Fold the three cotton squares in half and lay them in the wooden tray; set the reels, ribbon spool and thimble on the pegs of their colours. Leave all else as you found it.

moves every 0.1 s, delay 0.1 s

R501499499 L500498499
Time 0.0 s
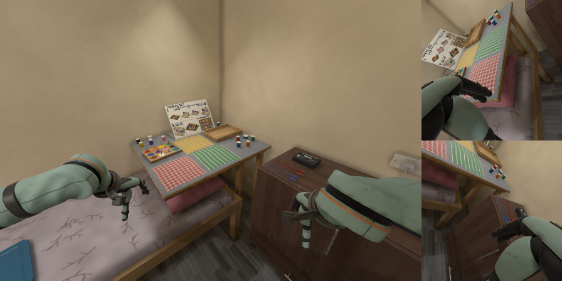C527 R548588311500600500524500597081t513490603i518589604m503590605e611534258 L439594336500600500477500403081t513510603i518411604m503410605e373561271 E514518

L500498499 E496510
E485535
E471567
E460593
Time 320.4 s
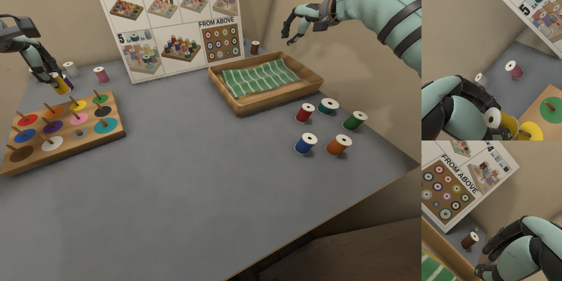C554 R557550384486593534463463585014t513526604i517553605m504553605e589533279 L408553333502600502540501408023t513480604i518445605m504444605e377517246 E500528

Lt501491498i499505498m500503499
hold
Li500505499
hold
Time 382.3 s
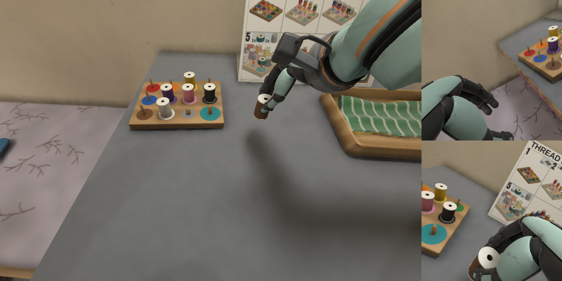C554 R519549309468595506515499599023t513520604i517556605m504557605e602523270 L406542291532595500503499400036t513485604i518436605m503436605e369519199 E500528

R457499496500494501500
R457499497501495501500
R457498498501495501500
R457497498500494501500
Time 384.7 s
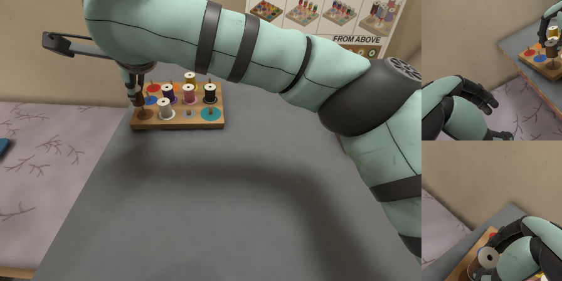C554 R456554323467594498490499599024t513520604i518556605m503557605e545530286 L407542291533595500503499400036t513485604i518436605m503436605e369519199 E500528

hold
hold
R501499499500500499500
R500500500501500497500
R499502500501500496500
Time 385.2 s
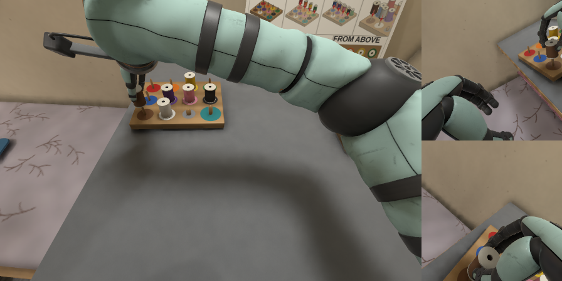C554 R456554324469595498490499599024t513520604i518556605m503557605e544530286 L407542291532595500503499400036t513485604i518436605m503436605e369519199 E500528

R500503499
R501503498
R501503499
R501503499
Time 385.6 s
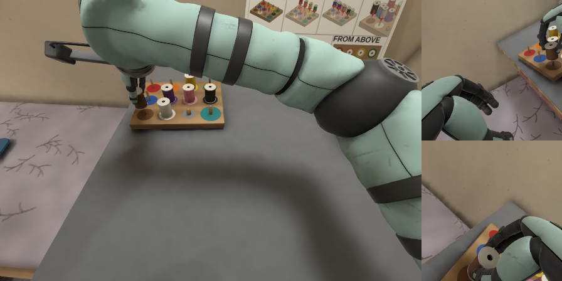C554 R456556324471596499490498599024t513520604i518556605m503557605e543530286 L407542291533595500503499400036t513485604i518436605m503436605e369519199 E500528

R501504498
R501504498
R501503499
R501503499
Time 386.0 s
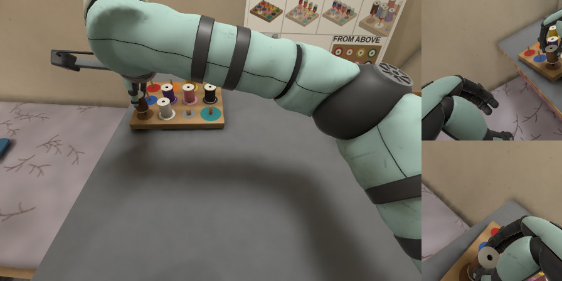C554 R456559324471596498490499599024t513520604i518556605m503557605e543532286 L407542291533595500503499400036t513485604i518436605m503436605e369519199 E500528

R501503499
R501503499
R501503499
R501503498
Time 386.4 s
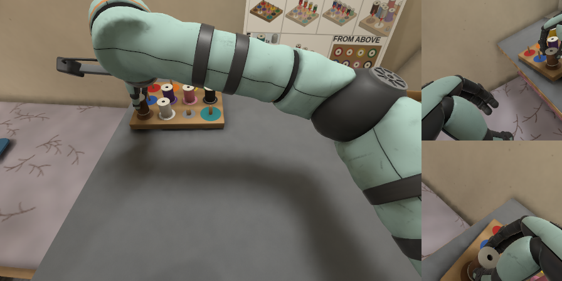C554 R456561324471596499490498599024t513520604i518556605m503557605e544533286 L407542291533595500503499400036t513485604i518436605m503436605e369519199 E500528

R501503498
R501503499
R501504499
R501503499
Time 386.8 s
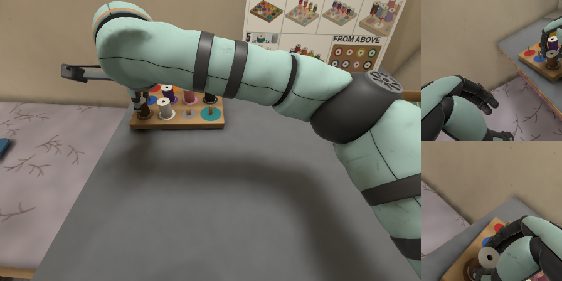C554 R456563324471596499490498599024t513520604i518556605m503557605e544534286 L407542291533595500503499400036t513485604i518436605m503436605e369519199 E500528

hold
Rt501510498i499494499
Rt501512497i499493498m500495498
Rt501513497i499492498m500494498
R501498499
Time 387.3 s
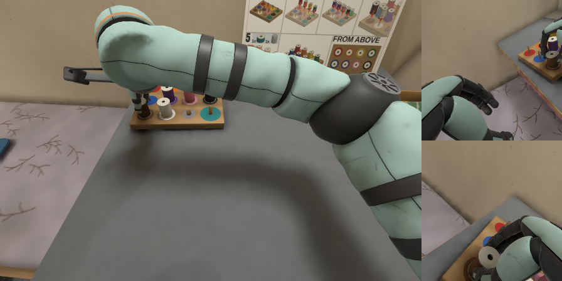C554 R456563324471596499490498599023t513520604i517556605m503557605e544534286 L407542291533595500503499400036t513485604i518436605m503436605e369519200 E500528

Ri500492498
R501499499
hold
Rt500509498i500495499m500497499
Rt500502500i500499500m500499500
Rt500499500i500501500m500501500
Rt500499500i500501500m500501500
Rt500498500i499502500m500502500
Rt500498500i499503500m500503500
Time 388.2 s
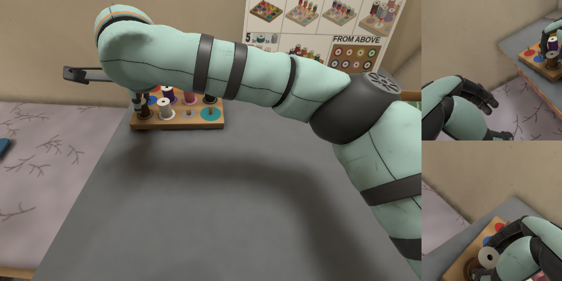C554 R456563324471596498490499599027t514518604i518558605m503558605e544534286 L407542291533595500503499400036t513485604i518436605m503436605e369519199 E500528

Rt500494500i500507500m500507500
Rt500496500
Rt499497500
hold
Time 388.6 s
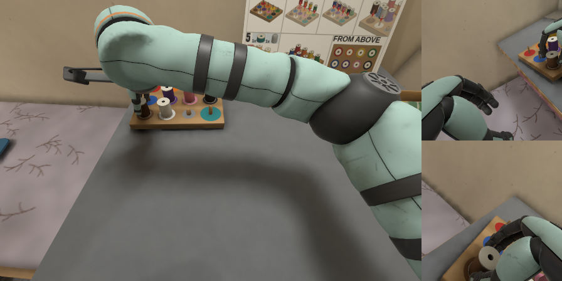C554 R456563324471596498490499599037t513514604i518564605m503564605e544534286 L407542291533595500503499400036t513485604i518436605m503436605e369519199 E500528

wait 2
R501495499t500497500i500503500m501503500
R501492499
R501489499t500498500
R501486499
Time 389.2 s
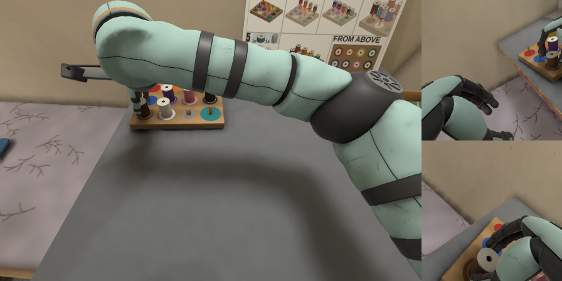C554 R456561324471596498490499599043t513511605i518567605m504567605e543533286 L407542291533595500503499400036t513485604i518436605m503436605e369519199 E500528

R501484499
R503484498
R511489494500499500500
R521494490
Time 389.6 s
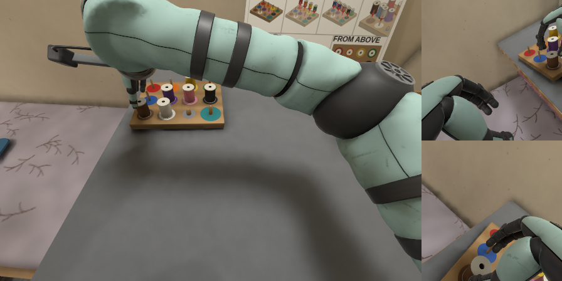C554 R457556323471596498490499599044t513511605i518567605m504568605e545530286 L407542291533595500503499400036t513485604i518436605m503436605e369519199 E500528

R533495487500498501500
R541495484499497501500
R544495483499497501500
R544496483499497500500
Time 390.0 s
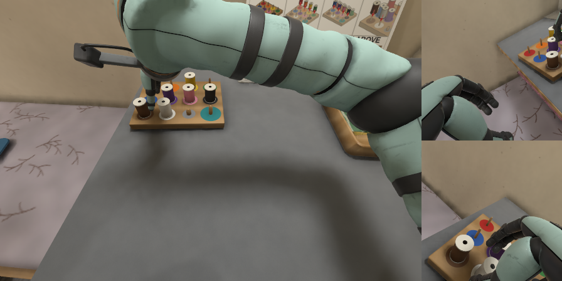C554 R471554318470595498486498599044t513511605i518567605m504568605e563530286 L407542291533595500503499400036t513485604i518436605m503436605e369519199 E500528

R543496483498497500500
R544497484498497500500
R545499484498497500500
R545499484499497500500
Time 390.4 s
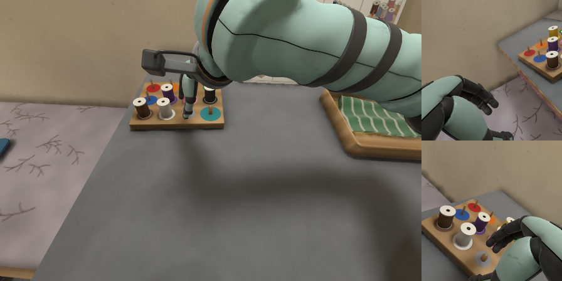C554 R487553312469595496483499598044t513511605i518567605m504568605e578531284 L407542291533595500503499400036t513485604i518436605m503436605e369519199 E500528

R545499485499497500500
R546499485499497500500
R546499485499497500500
R546499485499497500500
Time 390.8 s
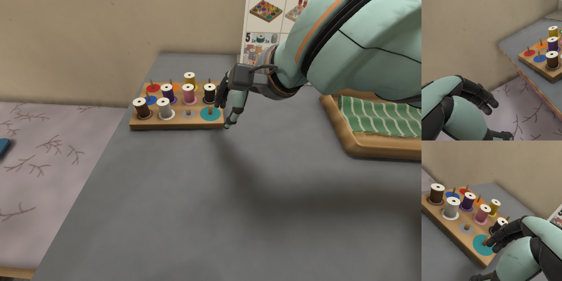C554 R509553304468594494478499598044t513511605i518567605m504568605e603532271 L406542291533595500503499400036t513485604i518436605m503436605e369519199 E500528

R547499486499497500500
R547499486499497500500
R547500485499496500500
R547500486499496500500
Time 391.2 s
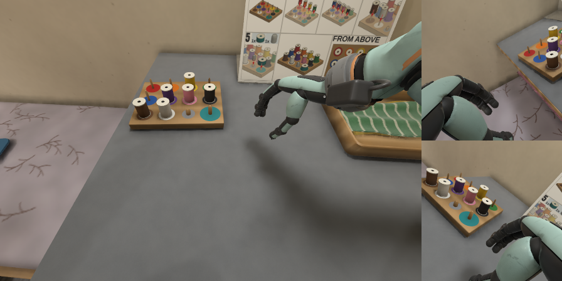C554 R529553298467594492474499596044t513511605i518567605m504568605e620531251 L406542291533595500503499400036t513485604i518436605m503436605e369519199 E500528

R547499486499497500500
R547499486498497501500
R546500486498497501500
R546499486499497500500
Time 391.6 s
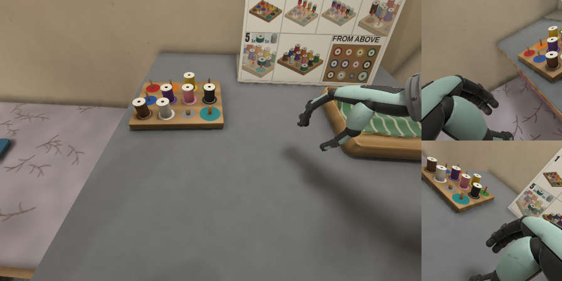C554 R549554293467594489469500595044t513511605i518567605m504568605e627517222 L406542291533595500503499400036t513485604i518436605m503436605e368519200 E500528

R545499487500497500500
R545499488500497500500
R545499488500497500500
R545500487500496500500e501506477
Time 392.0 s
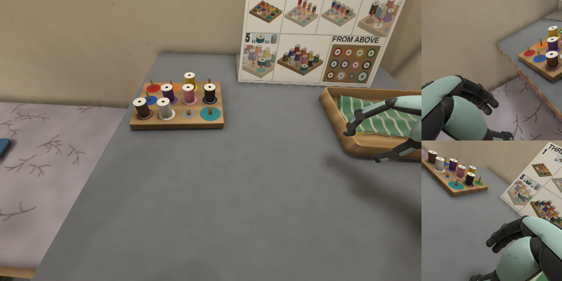C554 R569554288466593488465499594044t513511605i518567605m504568605e622507202 L406542291533595500503499400036t513485604i518436605m503436605e369519200 E500528

R544500487499496500500e506516483
R542500487499496500500e506519487
R541501487499496500500e505518490
R540501488499496499500e505515493
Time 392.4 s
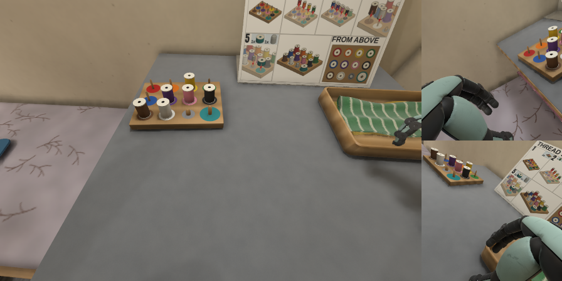C554 R588554282465593487461498592044t513511605i518567605m504568605e624514194 L406542291532595500503499400036t513485604i518436605m503436605e368519200 E500528

R539501489499497499500e506518497
R537502489499497500500e507523499
R532509490e506520501
R526514492e504512501
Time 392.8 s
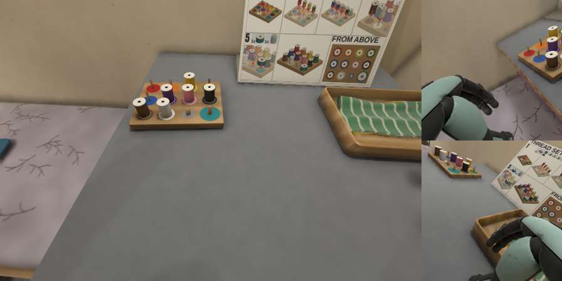C554 R605555277464592485457498590044t513511605i518567605m504568605e626522191 L406542291532595500503499400036t513485604i518436605m503436605e368519200 E500528

R519514494499499498500e502506502
R512512495
R506512497
R502511499
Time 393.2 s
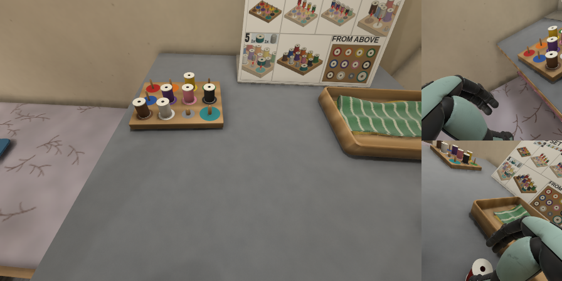C554 R613562275466593484457499590044t513511605i518567605m504568605e626524190 L406542291532595500503499400036t513485604i518436605m503436605e368519200 E500528

R500511499
R499511499
R500509499
R500506499
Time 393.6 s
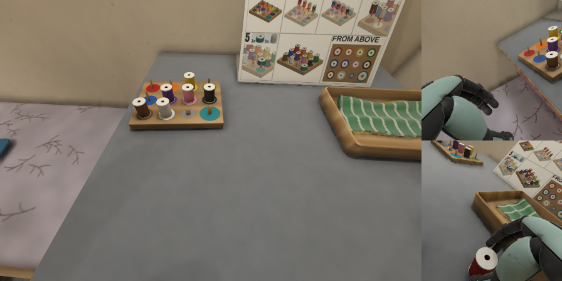C554 R613568275466593484457500590044t513511605i518567605m504568605e626525190 L406542291532595500503499400036t513485604i518436605m503436605e368519200 E500528

hold
hold
R500499499
hold
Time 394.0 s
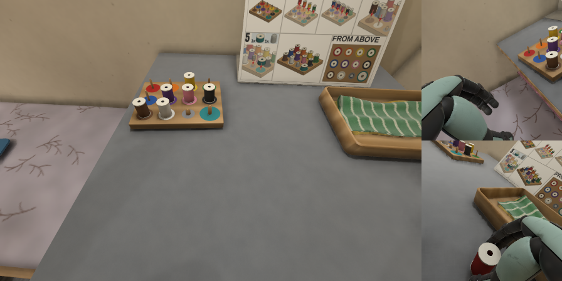C554 R613569275466593484456500590044t513511605i518567605m504568605e626525190 L406542291532595500503499400036t513485604i518436605m503436605e368519200 E500528

R499498500t500503500i500497500m500497500
R499497501t500506500i500495500m500495500
R499496501i500495500
Rt500505500i500495500m500495500
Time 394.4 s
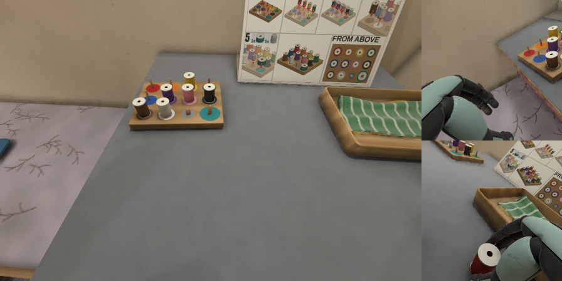C554 R613569275466593484456500590037t513515605i518564605m504564605e627525191 L406542291532595500503499400036t513485604i518436605m503436605e368519200 E500528

Rt500504500i500495500m500495500
Rt500504500i500495500m500495500
Rt500504500i500495500m500495500
Rt500504500m499495500
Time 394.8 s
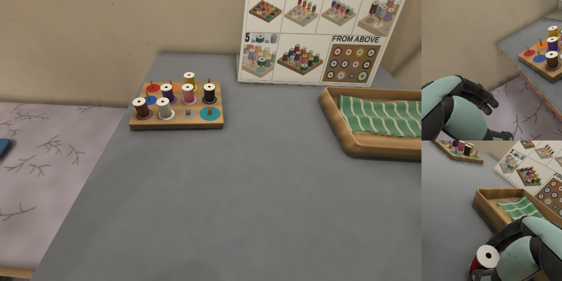C554 R613569275466593484456500590028t513519605i518559605m504559605e627525191 L406542291532595500503499400036t513485604i518436605m503436605e368519200 E500528

Rt500499500i500500499m499495500
Rt500504499i500496499m500499499
Rt501510498i500493499m500499499
Rt501516496i500491498m501498498
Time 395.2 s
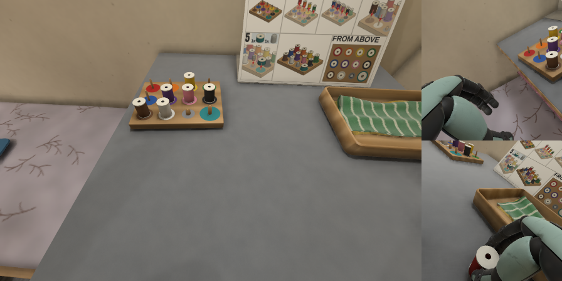C554 R613569275466593484456500590025t513519605i518557605m503556605e627525191 L406542291532595500503499400036t513485604i518436605m503436605e368519200 E500528

Rm500497499
Rt501515496i499490497m500496499
Rm500495499
Rt501510498i499492498m500496499
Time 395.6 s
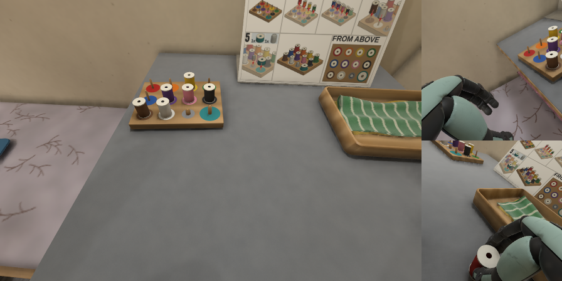C554 R613569275466593484457500590023t513521604i518557605m503557605e627525191 L406542291532595500503499400036t513485604i518436605m503436605e368519200 E500528

hold
R499499499
Rm501497499
hold
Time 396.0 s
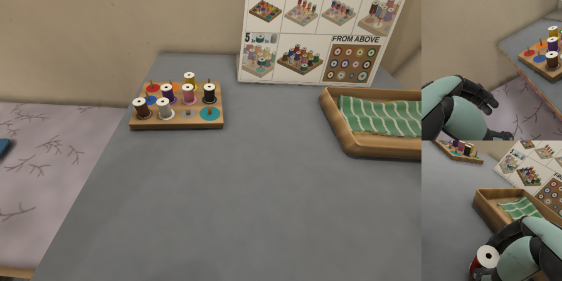C554 R612569276466593484457500590024t513520605i518557605m503556605e627525191 L406542291532595500503499400036t513485604i518436605m503436605e368519200 E500528

hold
R499488499
R497476500
R492466502e501498505
